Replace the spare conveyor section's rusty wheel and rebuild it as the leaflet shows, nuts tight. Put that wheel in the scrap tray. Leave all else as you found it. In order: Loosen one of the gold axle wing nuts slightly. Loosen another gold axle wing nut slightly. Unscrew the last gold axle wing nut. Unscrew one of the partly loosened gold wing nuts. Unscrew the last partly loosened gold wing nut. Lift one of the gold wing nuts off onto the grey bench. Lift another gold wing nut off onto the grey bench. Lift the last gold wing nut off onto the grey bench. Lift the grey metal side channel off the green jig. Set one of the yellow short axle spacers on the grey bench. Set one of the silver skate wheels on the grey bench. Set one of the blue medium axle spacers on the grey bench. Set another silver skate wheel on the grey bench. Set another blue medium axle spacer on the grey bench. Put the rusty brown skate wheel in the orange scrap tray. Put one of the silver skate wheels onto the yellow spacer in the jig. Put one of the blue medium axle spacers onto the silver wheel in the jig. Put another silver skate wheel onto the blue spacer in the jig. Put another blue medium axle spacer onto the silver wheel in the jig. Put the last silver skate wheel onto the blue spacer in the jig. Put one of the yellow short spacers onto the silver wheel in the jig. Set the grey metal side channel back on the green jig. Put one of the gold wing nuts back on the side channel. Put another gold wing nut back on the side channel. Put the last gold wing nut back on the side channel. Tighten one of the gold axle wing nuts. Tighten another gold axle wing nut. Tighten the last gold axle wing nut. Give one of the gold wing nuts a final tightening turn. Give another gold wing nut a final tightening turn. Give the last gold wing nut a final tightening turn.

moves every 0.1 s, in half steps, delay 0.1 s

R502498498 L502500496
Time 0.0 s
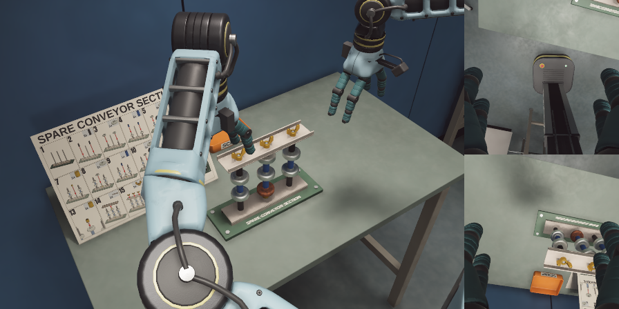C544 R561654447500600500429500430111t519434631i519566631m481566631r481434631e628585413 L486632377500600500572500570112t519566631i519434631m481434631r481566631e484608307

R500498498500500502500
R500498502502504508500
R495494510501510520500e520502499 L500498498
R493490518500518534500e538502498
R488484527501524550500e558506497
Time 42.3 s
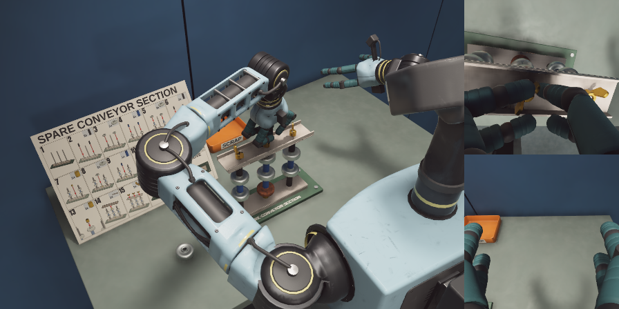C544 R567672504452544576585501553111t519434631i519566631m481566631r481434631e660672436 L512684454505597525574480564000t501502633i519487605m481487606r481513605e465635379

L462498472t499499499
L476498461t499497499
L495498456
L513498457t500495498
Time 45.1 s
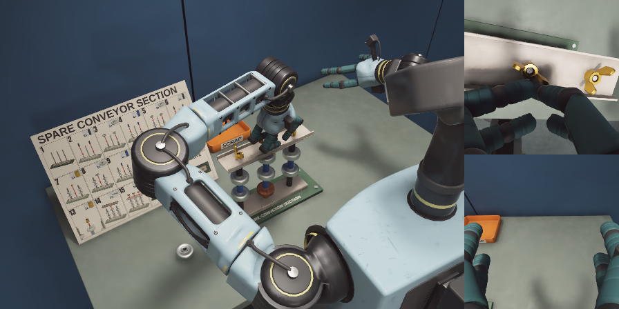C544 R567671504452544576585500553111t519434631i519566631m481566631r481434631e660672436 L517683449504597525574480564000t501494630i519487605m481487606r481513605e464634377

L469500524t499506502
L461500512t499506502
L468500504t499505501
hold
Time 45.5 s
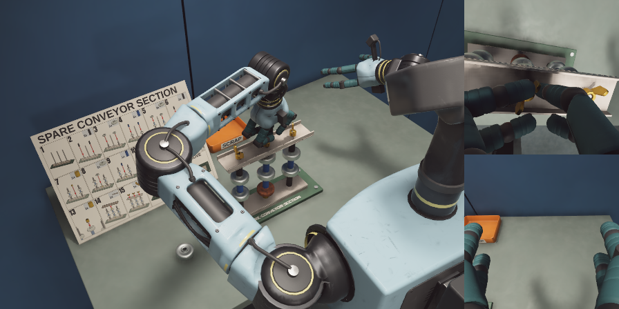C544 R567672504452544576585501553111t519434631i519566631m481566631r481434631e660672436 L514684454505597525574480564000t501500632i519487605m481487606r481513605e465635378

Lt499500500
Lt499499500
hold
L498496496t499497499
L498482496t500495498
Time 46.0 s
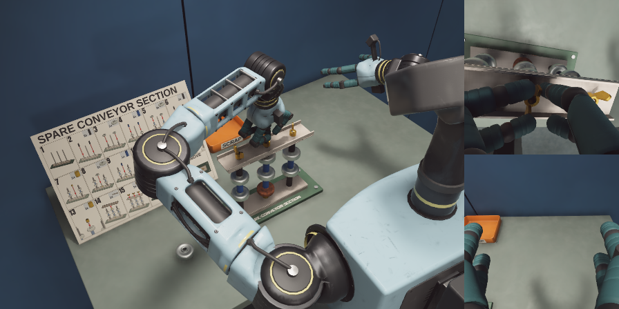C544 R567672504452544576585501553111t519434631i519566631m481566631r481434631e660672436 L512684454505597525574480564001t501504634i519487605m481487606r481513605e464635378

L500466496
L512464501t500494497
L526470503t500496498
L548484509t500497499
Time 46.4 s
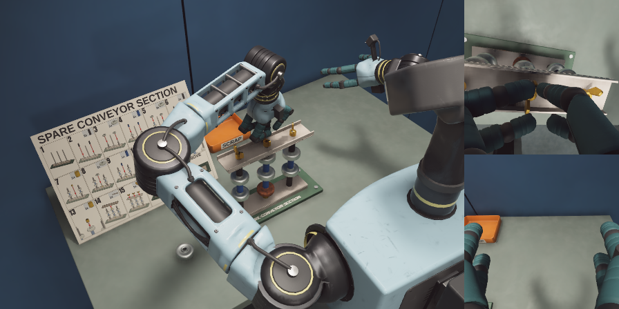C544 R567672504452544576585500553111t519434631i519566631m481566631r481434631e660672436 L512680454505597525574480564000t501502633i519487605m481487606r481513605e465633378

L563494514t500501500
L559506513
L544516509
L522530503
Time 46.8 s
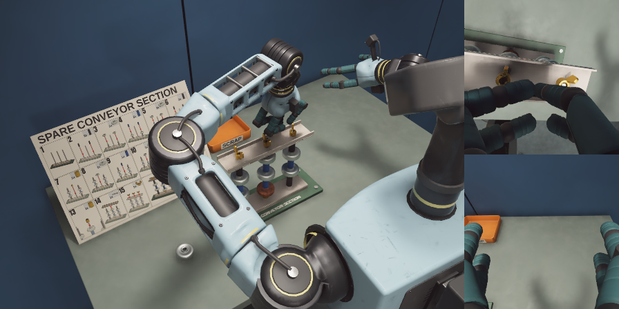C544 R566672504452544576585500553111t519434631i519566631m481566631r481434631e660672436 L520678456504597525574480564000t501499632i519487605m481487606r481513605e471632383

L508536498
L505530490
L511516487
L525504485
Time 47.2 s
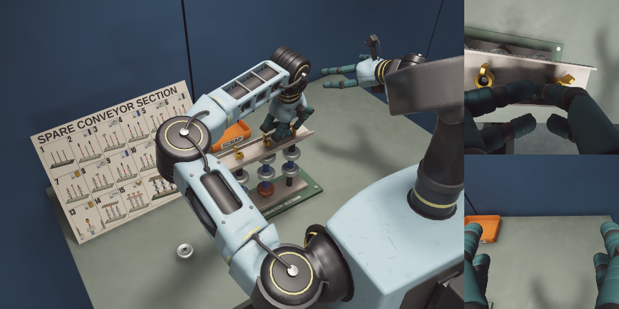C544 R566672504452544576585500553111t519434631i519566631m481566631r481434631e660672436 L524683457504597525574480565000t501500632i519487605m481487606r481513605e472634385

L537498488
L544498499t500499500
L545498511
L537498524
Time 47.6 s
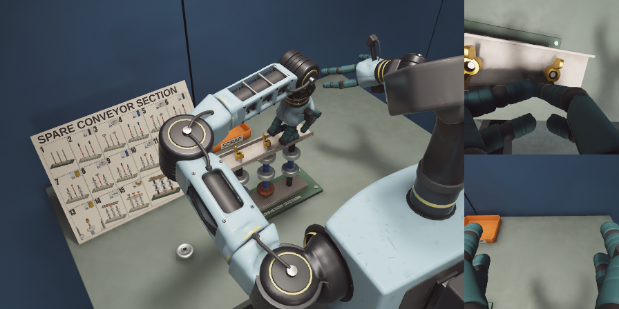C544 R566672504452544576585500553111t519434631i519566631m481566631r481434631e660672436 L528684456504597525574480565000t502498631i519487605m481487606r481513605e474634386

L522498533t499503501
L502500538t499504502
L482500535t499505502
L464500526t500505502
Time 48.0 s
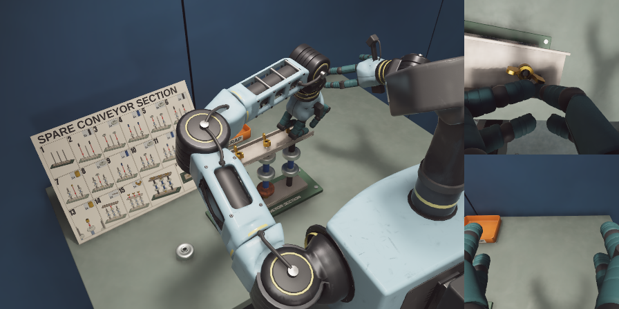C544 R567671504452544576585500553111t519434631i519566631m481566631r481434631e660672436 L534684461504597525574480564000t501497631i519487605m481487606r481513605e481634390

L453500513
L450500497
L455498483
L466498470t500498499
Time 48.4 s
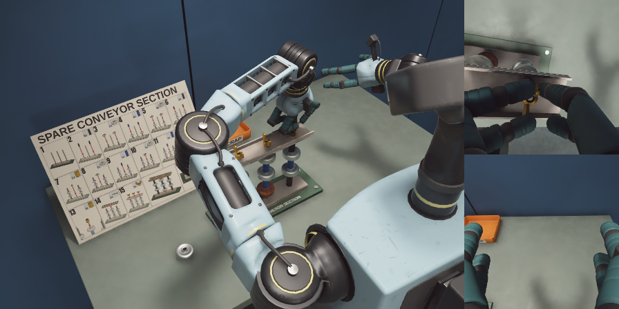C544 R567672504452544576585501553111t519434631i519566631m481566631r481434631e660672436 L528684465505597525574480564000t501504634i519487605m481487606r481513605e479635389

L478498461t500496499
L497498456
L513498457t500494498e489488487
L530498466
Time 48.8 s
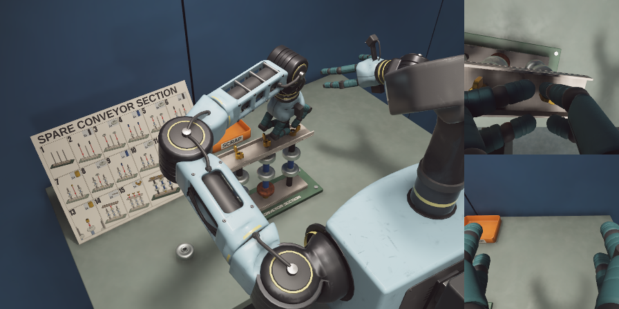C544 R566672504452544576585501553111t519434631i519566631m481566631r481434631e660672436 L523684460505597526574479564001t501504634i519487605m481487606r481513605e473635385

L543498478t499496498
L548498495t499497498
L547500511
L535500524
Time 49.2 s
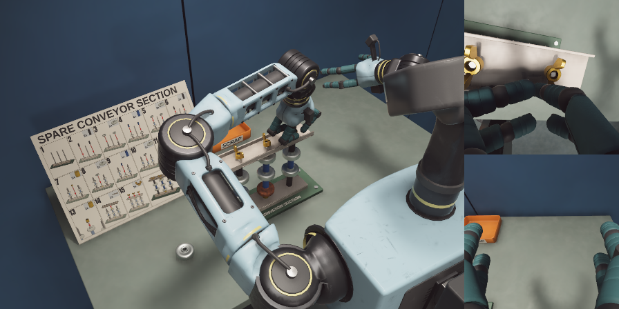C544 R566671504452544576585500553111t519434631i519566631m481566631r481434631e660672436 L528684455504597525574480564000t502498632i519487605m481487606r481513605e474633386

L522500533t499503501
L502500538
L484500535t499505502
L464500526t499505502
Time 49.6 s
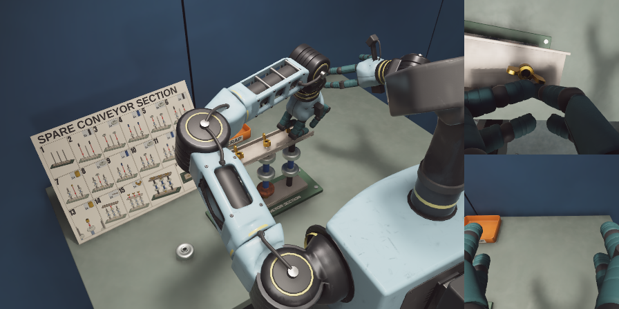C544 R567671504452544576585500553111t519434631i519566631m481566631r481434631e660672436 L534684461504597525574480564000t501496631i519487605m481487606r481513605e481634390

L453500515t499505501
L450498499
L453498485
L464498470
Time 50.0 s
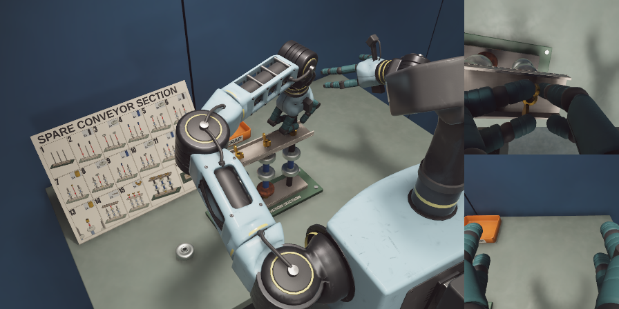C544 R567672504452544576585501553111t519434631i519566631m481566631r481434631e660672436 L528684465505597525574480564000t501503633i519487605m481487606r481513605e479635389

L476498461t499498499
L497498456
L513498457
L532498466t499496499
